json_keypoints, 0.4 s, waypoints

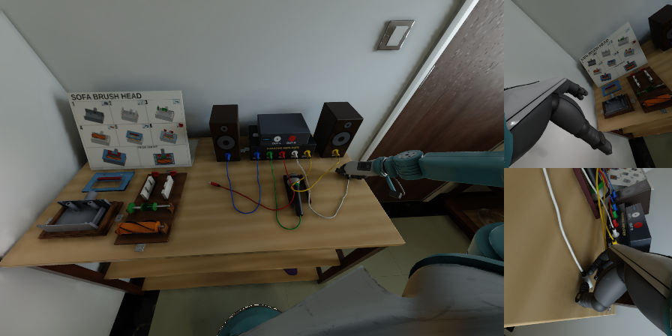R 422 -574 0, 34 -33 -88, 71 71 0, 10, tips 18 29 107, 17 65 108, 6 43 74. L 418 379 418, 0 0 -100, -100 0 0, 96, tips 15 12 123, 21 -106 124, 4 -106 125. Base. Head -23 47. Camera 161 -31 531, 63 -27 -73, -39 -92 0
{"right": {"points": [381.8, -533.8, 105.5, 411.4, -584.5, -0.2, 432.7, -563.3, -0.2], "thumb": [17.6, 29.0, 106.7], "index": [17.4, 64.8, 108.1], "middle": [6.4, 43.2, 74.4]}, "left": {"points": [417.9, 379.2, 538.2, 360.2, 379.2, 418.0, 476.2, 379.1, 418.3], "thumb": [15.2, 12.0, 123.1], "index": [21.2, -105.6, 124.2], "middle": [4.1, -106.2, 125.3]}, "base": [0.0, 0.0, 0.000], "head": [-0.405, 0.821]}

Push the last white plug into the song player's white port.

{"right": {"points": [380.0, -533.7, 105.5, 412.3, -581.7, -0.3, 428.2, -565.8, -0.2], "thumb": [17.6, 34.0, 106.7], "index": [18.5, 59.6, 108.1], "middle": [6.4, 43.3, 74.6]}, "left": {"points": [417.9, 379.4, 538.1, 360.2, 379.5, 417.9, 476.2, 379.4, 418.2]}, "head": [-0.402, 0.820]}
